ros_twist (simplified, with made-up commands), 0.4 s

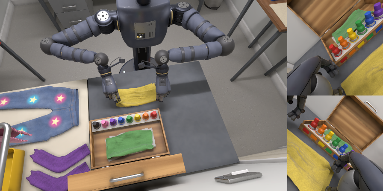R 466 -214 39, 25 5 -97, 95 18 25, 41, tips 15 16 125, 24 72 125, 6 72 125, -10 40 66, -22 39 59. L 497 21 58, 1 0 -100, -100 7 -1, 31, tips 16 -25 123, 23 -71 125, 6 -71 124, -10 -40 65, -21 -39 58. Base. Camera 855 -103 863, -41 5 -91, 14 99 -1

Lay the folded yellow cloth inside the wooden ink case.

right_twist: {linear: {x: 0.043, y: 0.033, z: 0.043}, angular: {x: -0.03, y: 0.17, z: 0.11}}
right_gripper: {position: 0.036}
right_thumb: {thumb_x: 0.000, thumb_y: 0.005, thumb_z: -0.001}
right_index: {index_x: 0.000, index_y: 0.000, index_z: 0.000}
right_middle: {middle_x: 0.000, middle_y: 0.000, middle_z: 0.000}
right_ring: {ring_x: 0.000, ring_y: 0.000, ring_z: 0.000}
right_little: {little_x: 0.000, little_y: 0.000, little_z: 0.000}
left_twist: {linear: {x: 0.004, y: -0.005, z: -0.021}, angular: {x: 0.00, y: -0.04, z: 0.05}}
left_gripper: {position: 0.035}
left_thumb: {thumb_x: -0.002, thumb_y: 0.010, thumb_z: 0.003}
left_index: {index_x: 0.000, index_y: -0.001, index_z: 0.002}
left_middle: {middle_x: 0.000, middle_y: -0.007, middle_z: 0.002}
left_ring: {ring_x: 0.000, ring_y: 0.001, ring_z: 0.001}
left_little: {little_x: -0.001, little_y: 0.001, little_z: 0.002}
cmd_vel: {linear: {x: 0.000, y: 0.000}, angular: {z: 0.000}}
